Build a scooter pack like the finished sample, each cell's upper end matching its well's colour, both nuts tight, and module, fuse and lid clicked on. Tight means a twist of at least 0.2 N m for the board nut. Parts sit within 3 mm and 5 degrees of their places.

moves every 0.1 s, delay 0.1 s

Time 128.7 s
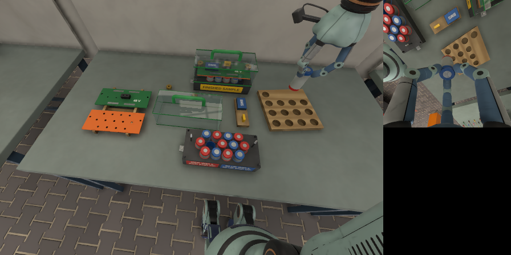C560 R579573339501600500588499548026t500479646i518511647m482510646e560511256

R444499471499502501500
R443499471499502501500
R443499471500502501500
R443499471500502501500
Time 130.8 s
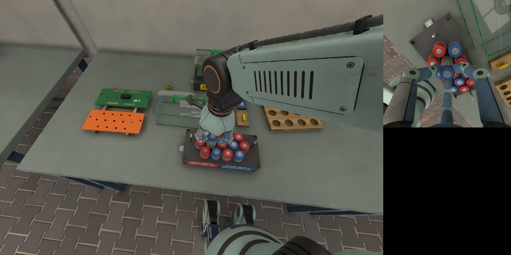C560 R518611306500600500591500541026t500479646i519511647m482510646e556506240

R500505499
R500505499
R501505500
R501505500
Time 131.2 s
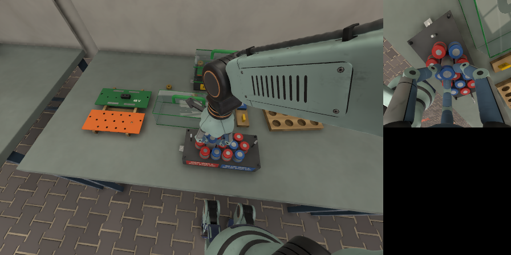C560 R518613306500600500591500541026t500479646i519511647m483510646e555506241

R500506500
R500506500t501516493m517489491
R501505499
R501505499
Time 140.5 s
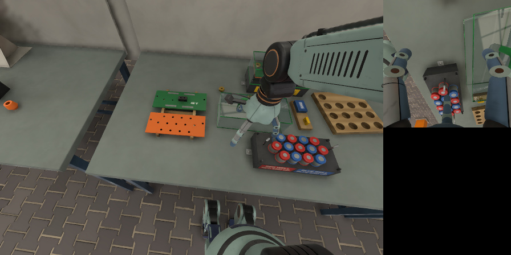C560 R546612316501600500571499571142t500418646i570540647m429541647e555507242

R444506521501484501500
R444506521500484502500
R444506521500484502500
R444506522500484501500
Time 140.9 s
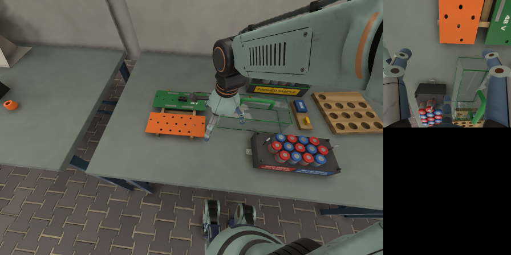C560 R521614325501600500552500586142t500418646i570540647m429541647e550510255

R444506521500484501500
R444506521500484501500
R444506521500484501500
R446508521500484501500
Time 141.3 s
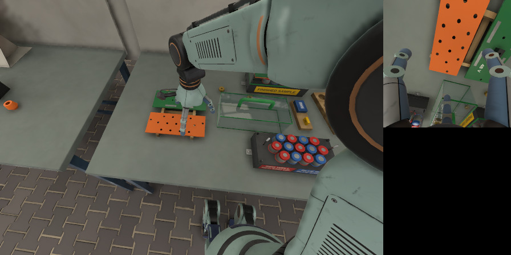C560 R497617334501600500530500595142t500418646i570540647m429541647e539517268

R455515517501486501500
R467522513501490501500
R483523507500495501500
R495521503
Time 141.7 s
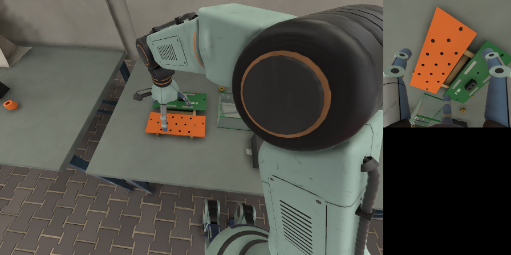C560 R477623341501600500510500599142t500418646i570540647m429541647e527527278

R501513500
hold
hold
hold
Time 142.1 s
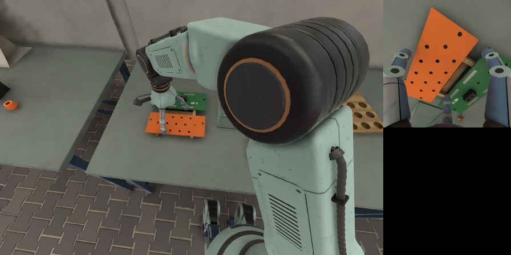C560 R476629342500600499509501600142t500418646i570540647m429541647e525530280

R500506497
R501513494
R501516495
R500515497
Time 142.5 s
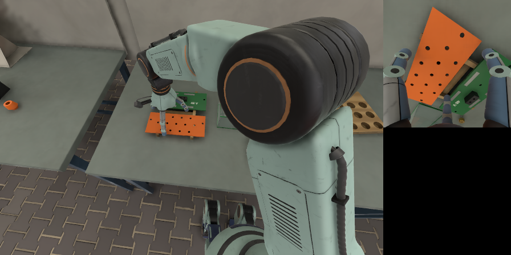C560 R476632341500600500509500600142t500418646i570541647m429541647e525530280

R500509499
R500503500
hold
hold
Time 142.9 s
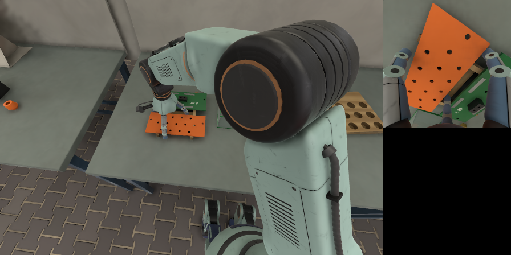C560 R476636340500600500509500600142t500418646i570540647m429541647e524531281

Rt500513500i490494500m510494500
hold
R500500500501499500500i492496499m508495499
Rt500500502i500499502m499499502
R500500500500500500500t500504504i496495504m503496504
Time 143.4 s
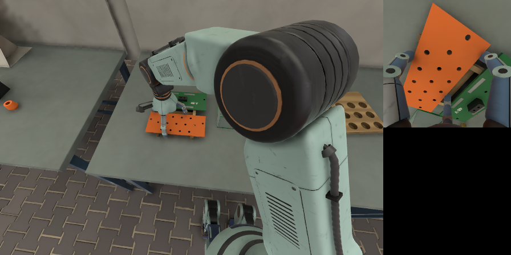C560 R476636340500600500508500600132t500425646i563538646m437538646e524531281

Rt500507503i492492504m508494504
Rt500508502i492493503
Rt500510501i492493501m508494501
Rt500511502i493493501m505494501
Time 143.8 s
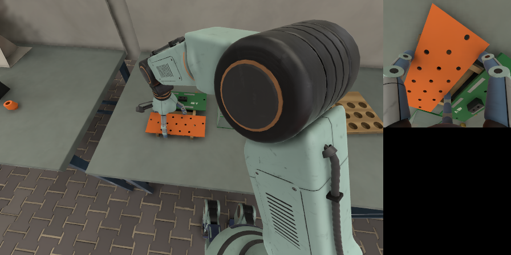C560 R476636340500600500508500600129t500424647i561536649m440536649e524531281

Ri494493501
Rt500510502i495493501m504493501
hold
Ri496492501m503493501
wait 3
R500494500
R500483500i497491501m502493501
R502469499
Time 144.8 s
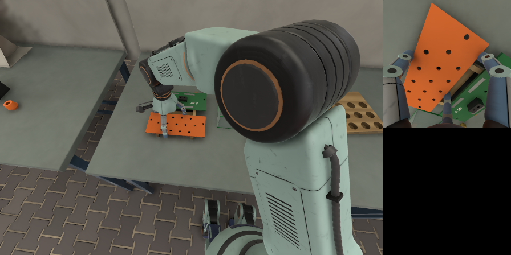C560 R476635340500600500508500600128t500424647i561535648m439536649e524530281

R507457497
R521459494
R541472488
R555484484i497492501m501493500
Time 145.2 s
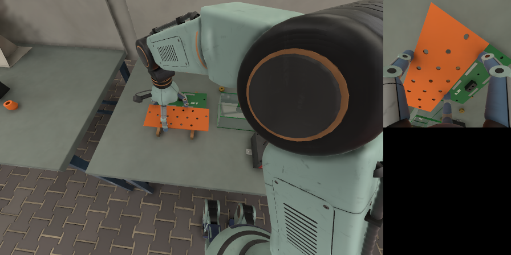C560 R481619339500600500508500600129t500424647i561535648m439535649e530524275

R560491482
R560495482499501499500
R560496482
R561496482
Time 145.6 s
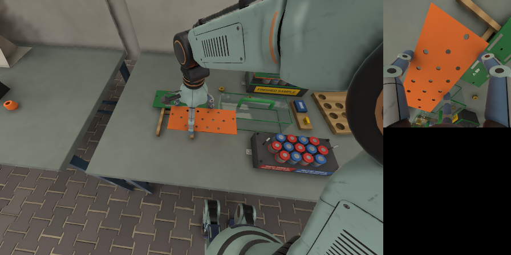C560 R505615332499600500509500600129t500423647i561535648m439535648e544514263

R561496482
R561496482
R560496482
R561496481500501499500
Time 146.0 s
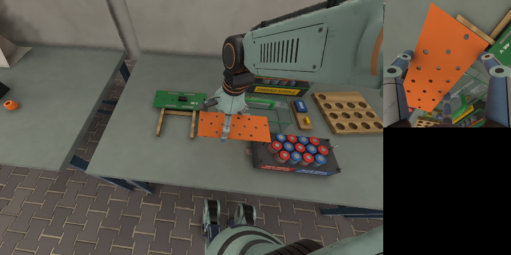C560 R532613324499600500509500600129t500423647i561535648m439535648e553509250

R561496481
R561496482
R561496483
R559497483
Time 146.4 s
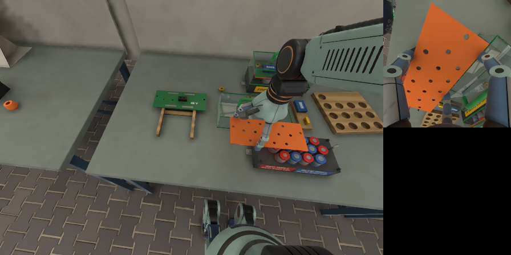C560 R558611316499600501510499600129t500423647i561535648m439535648e555506240

R554498484
R543502487
R530508491
R517510496499501499500
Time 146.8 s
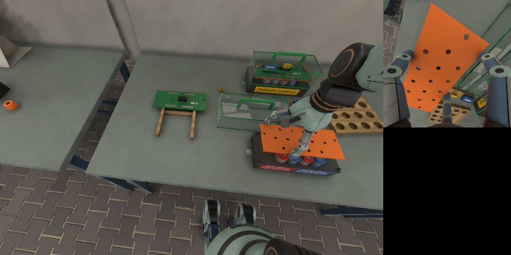C560 R580611309499600501510499600129t500423647i561535648m439535648e554506238

R506505499
hold
hold
hold
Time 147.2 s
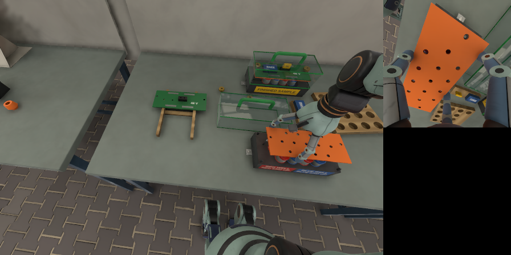C560 R585613308500600500511500599129t500423647i561535648m439535648e555506240

R501501500
R501504500
R500505501
R499505501499500500500
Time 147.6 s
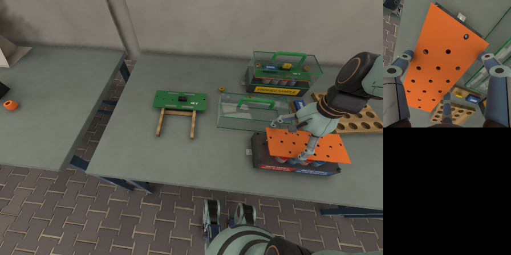C560 R585614308500600500511500599129t500423647i561535648m439535648e555506240

R500505501
R500506501
R500506500
R500505500
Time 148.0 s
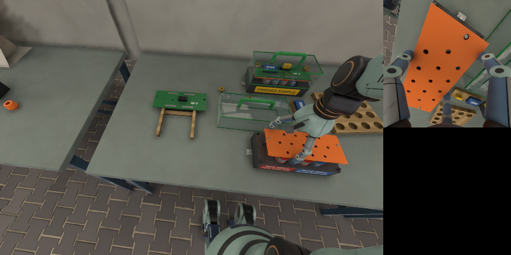C560 R585617309500600499511501599129t500423647i561535648m439535648e556507242

R500505500
R500505500t500512502i498493501m501493501
R500506500
R500505500
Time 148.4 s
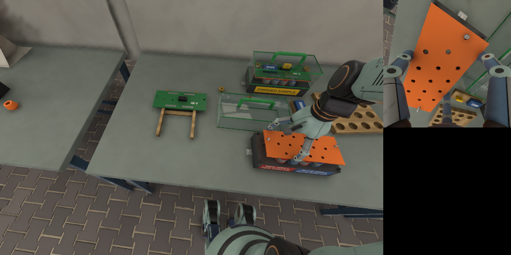C560 R585619309500600499511501599129t500423647i561535648m438535648e556507244

R500503500
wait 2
R500500500t500506502i499496501m501497501
Rt500499500i500500501m500500501
Rt500498500i502501500m498501500
Rt500496500i504502500m496502500
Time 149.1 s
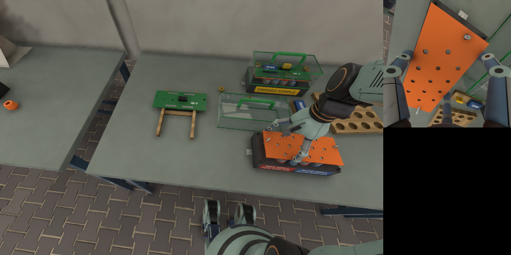C560 R585620309500600499511501599132t500421646i562536648m437536648e557507244

R500500500t500494499i507503499m493503499
R500498500t500496500i507504499m494504499
R498489500t500499500m496503499
R494482501t500501501i502502499
R479484505
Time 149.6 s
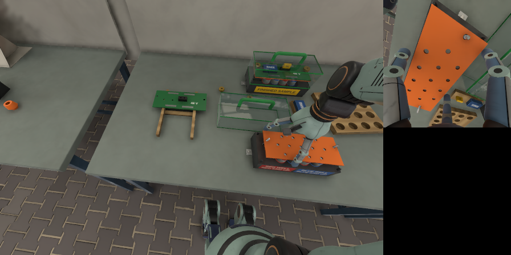C560 R584618309500600499511501599142t500416646i570540647m430540647e556507243

R463489510500499501500t500501500
R452495513t500501500
R445499515
R442500515500500500500
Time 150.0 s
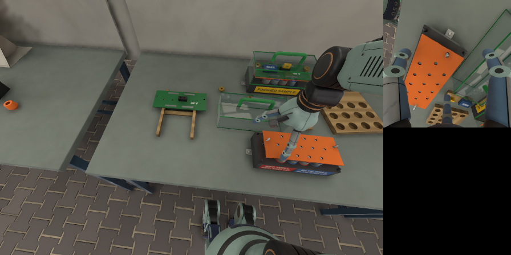C560 R570613312500600499510501600142t500418646i571541647m430541647e555506240

R442501515
R443501519
R444501523
R447501527
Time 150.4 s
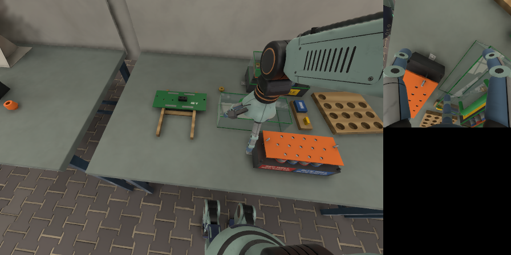C560 R545613319501600499510501600142t500418646i571541647m430541647e555507245

R449501530501499501500
R449501532
R449501533
R451501534
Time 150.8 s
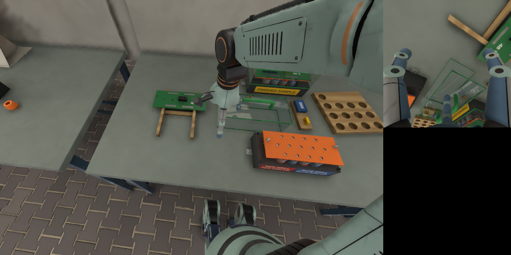C560 R523613331501600500509500600142t500418646i571541647m430541647e549512259

R452501536
R456501541
R459501545
R462501546
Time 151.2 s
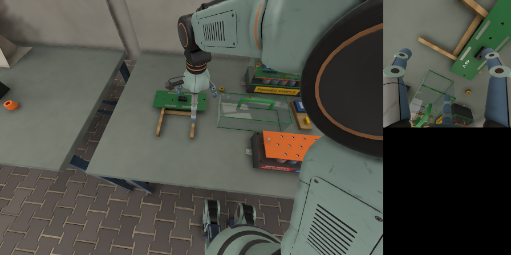C560 R502613347500600499509501600142t500418646i571541647m430541647e539521275

R462501546
R463503545
R465508543501499500500
R477522529
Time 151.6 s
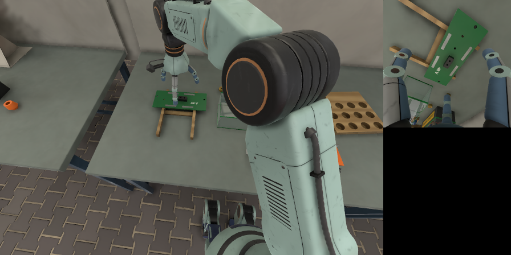C560 R485613366500600499509501600142t500418646i571541647m430541647e526539291

R490536514
R498534504
R500526501
R500516500
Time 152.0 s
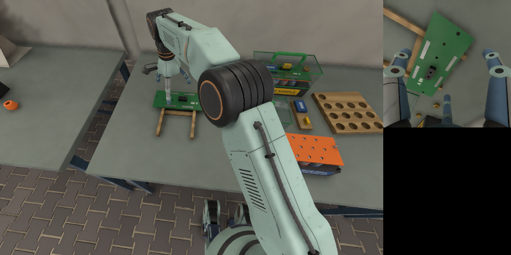C560 R479625374500600500508500600142t500418646i571541647m430541647e520553299

hold
hold
hold
R501506497
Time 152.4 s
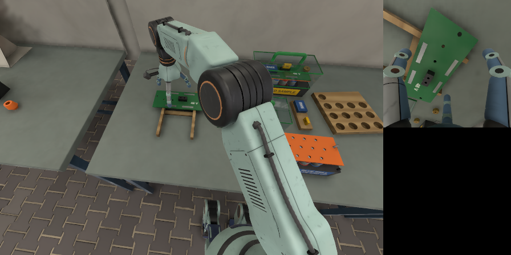C560 R479629374500600500508500600142t500418646i571541647m430541647e520554299

R501513494
R501516494
R500515497
R500509499
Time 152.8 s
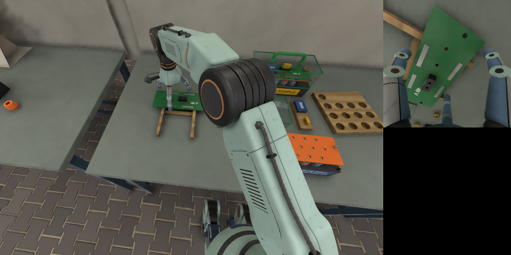C560 R479633372500600500508500600142t500418646i571541647m430541647e520552298

hold
hold
R500500500
Rt500506500i495497500m505497499
Rt500513500i490494500m510494499
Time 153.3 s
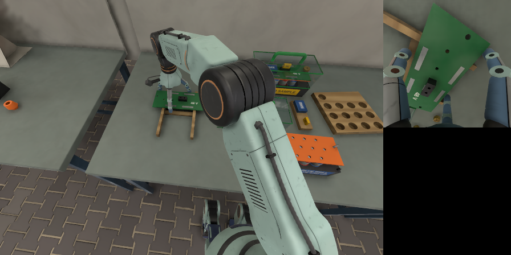C560 R479636372500600500508500600142t500418646i571541647m430541647e520553299

Ri491494500m509495499
Rt500501501i498499501m501499501
Rt500504503i495496503m504496504
Rt500508503i491493504m509493504
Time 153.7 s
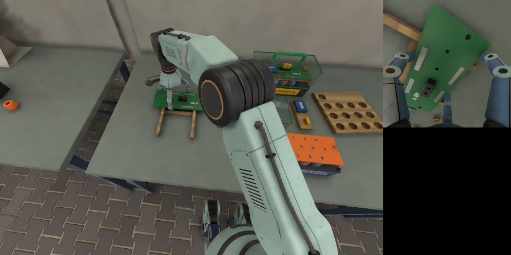C560 R479636372500600500508500600133t500425646i564538646m437538646e520553299

Rm509493503
Rt500511502i491493502m508493502
Ri493493501m507493501
Rt500511502m506493501
Rt500510502i495492501
hold
Ri496492501m505492501
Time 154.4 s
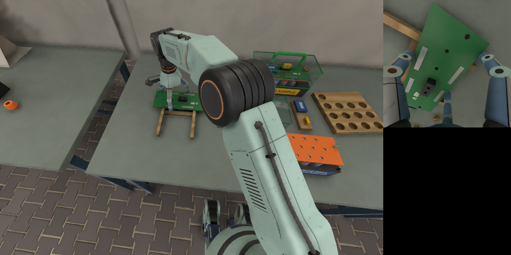C560 R479636372500600500508500600128t500424647i560536648m440536648e520553299

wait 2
Rt500511502i496492501m504492501
R500498500
R500489500
R500478501m503492501
R500463500
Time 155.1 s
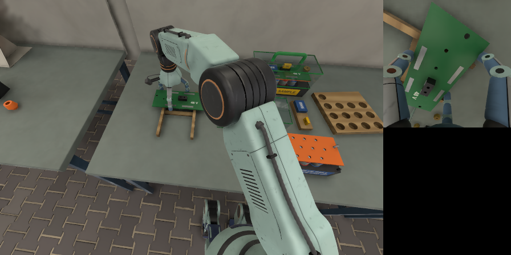C560 R479633372500600500508500600128t500424647i561535648m440535648e520552298

R502452499
R510447494i497492501m502492501
R521450487
R535464479
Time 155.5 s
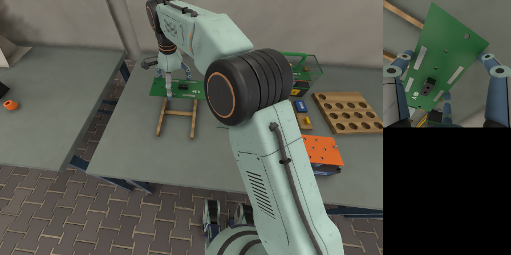C560 R482613370500600500508500600128t500423647i561535648m439535648e523546295

R546478472
R550491469
R551497468499501500500
R551499468
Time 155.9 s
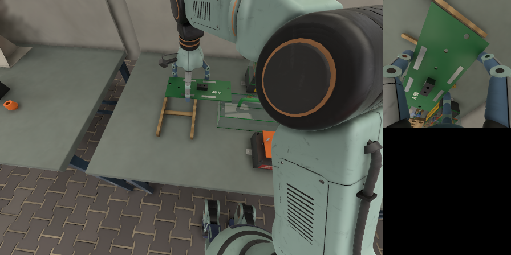C560 R502605359499600501508499600128t500423647i561535648m439534648e535528282

R552499467
R553499467
R552499468
R552499469
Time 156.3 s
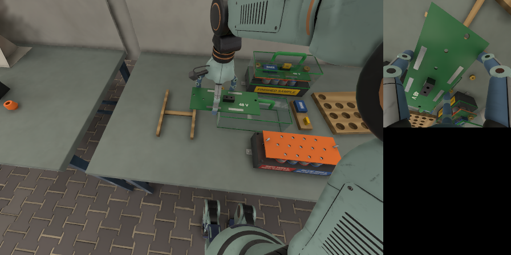C560 R525605345499600501509500600128t500423647i561535648m439534648e547516267

R552499468499501499500
R552499468
R551499469
R552499469
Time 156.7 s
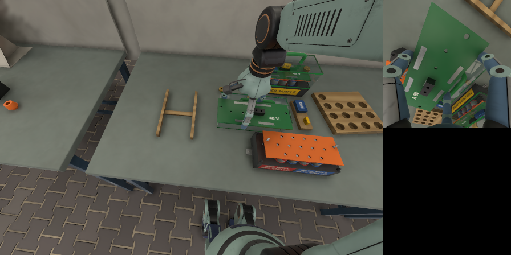C560 R547605331499600501510500600128t500423647i561535648m439534648e554509252

R552499469
R552500469
R550501469t500513503i498492501
R546506472
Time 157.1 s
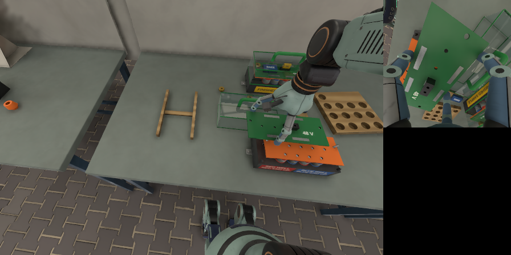C560 R570605317499600501510499600128t500423647i561535648m439534648e555506241

R539513477499501499500
R526518486
R513518494
R505511498
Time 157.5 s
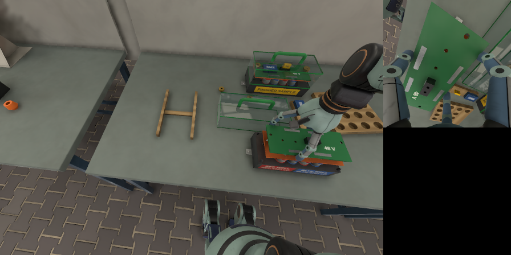C560 R584611309499600500510500599128t500423647i561535648m439534648e554506238

hold
hold
hold
hold
R500500500
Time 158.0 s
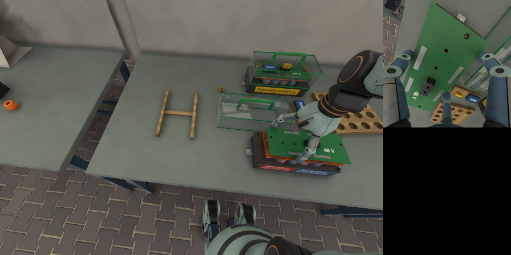C560 R585613308499600500510500599128t500423647i561535648m439534648e555506240

R500502500500500499500
R500504501
R500505501
R500505501
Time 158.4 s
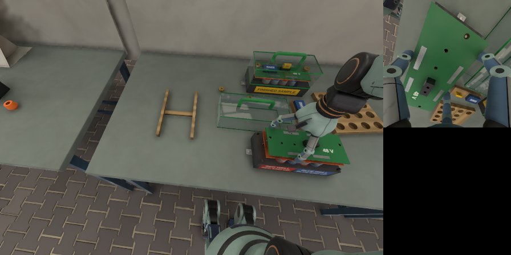C560 R585614308500600500510500599128t500423647i561535648m439534648e555506240

R500505501
R500505500
R500505500500499499500
R500505500
